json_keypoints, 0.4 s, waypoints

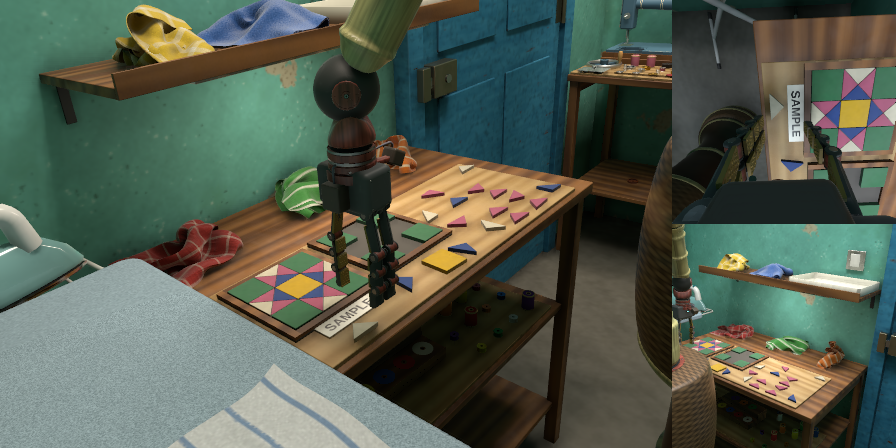R 409 439 837, 0 0 -100, 99 12 0, 64. Camera -150 893 1273, 72 -54 -43, -63 -77 -9
{"arm": {"points": [408.6, 439.5, 957.5, 367.5, 434.2, 837.3, 450.6, 444.3, 837.6]}}

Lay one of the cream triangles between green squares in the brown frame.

{"arm": {"points": [393.0, 460.1, 952.7, 351.3, 455.8, 832.7, 434.3, 465.9, 832.6]}}
